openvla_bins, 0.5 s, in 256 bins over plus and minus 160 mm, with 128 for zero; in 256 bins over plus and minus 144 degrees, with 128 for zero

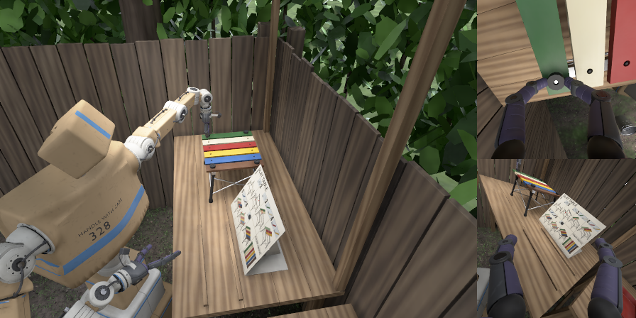R -263 315 1011, 54 -31 78, 81 -4 -58, 126, tips 0 -74 146, 0 74 147. L -182 -148 1725, -1 80 60, -2 60 -80, 24, tips 0 20 146, 0 -21 146. Base. Camera 1151, 1 -80 -60

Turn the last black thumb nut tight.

128 128 128 128 128 128 255 128 128 128 128 128 128 128 128 128 128 153 147 18 128 128 128 128 128 128 128 128 128
